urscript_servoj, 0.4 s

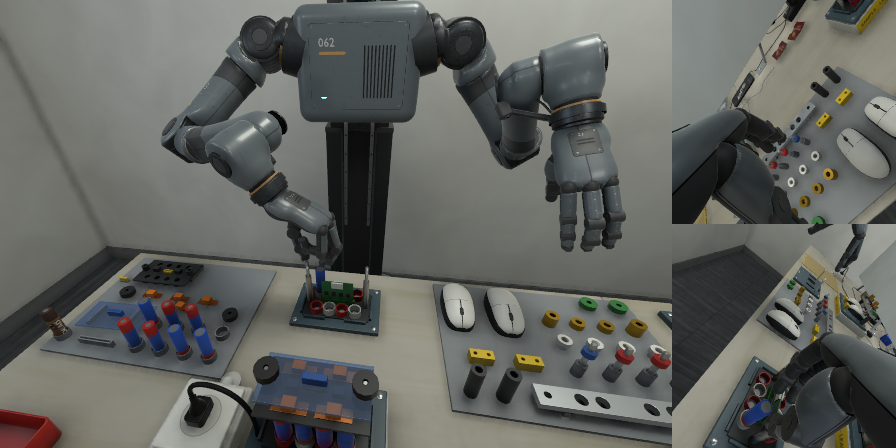R joints 23 45 -37 123 69 -71 -27, 451 -56 856, -1 2 -100, 12 99 2, 21, tips 17 28 124, 25 66 125, 6 65 125, -13 40 66. L joints -3 38 2 139 25 -103 10, 438 346 946, -13 26 -96, -98 11 16, 96, tips 17 13 122, 29 -106 123, 6 -107 125, -18 -107 121. Torso joints 639. Base. Camera 885 37 1190, -85 -10 -52, -11 99 -2
servoj([0.3992, 0.7847, -0.6432, 2.1417, 1.2031, -1.2342, -0.4626]) # right
rq_move(199) # right
set_thumb([0.017, 0.028, 0.124]) # right
set_index([0.025, 0.066, 0.125]) # right
set_middle([0.006, 0.065, 0.125]) # right
set_ring([-0.013, 0.040, 0.066]) # right
servoj([-0.0481, 0.6578, 0.0315, 2.4202, 0.4399, -1.7911, 0.1787]) # left
rq_move(0) # left
set_thumb([0.017, 0.013, 0.122]) # left
set_index([0.029, -0.106, 0.123]) # left
set_middle([0.006, -0.107, 0.125]) # left
set_ring([-0.018, -0.107, 0.121]) # left
set_torso([0.639])
set_base([0.000, 0.000, 0.0000])

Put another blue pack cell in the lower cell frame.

servoj([0.3565, 0.8813, -0.4999, 2.1133, 1.2738, -1.2288, -0.4530]) # right
set_index([0.025, 0.065, 0.125]) # right
set_middle([0.006, 0.066, 0.125]) # right
set_base([0.000, 0.000, 0.0002])
